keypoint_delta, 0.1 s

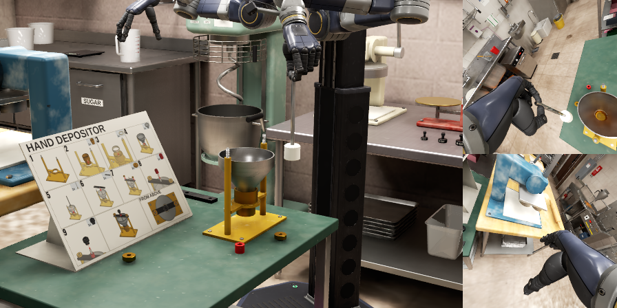R -282 222 2223, 0 100 0, -89 0 -45, 96, tips 15 -12 123, 21 106 124, 4 106 125, -13 107 122, -28 104 102. L 151 271 1655, 0 100 -1, -24 1 97, 1, tips 18 -34 106, 19 -55 108, 6 -45 63, -10 -42 56, -22 -42 50. Base. Camera 1419, 0 26 97, 100 0 0

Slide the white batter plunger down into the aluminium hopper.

R500500500t500500500 L479480502501499494495499502t501496498i501505497m500500500r500501501l500500500 B500500500
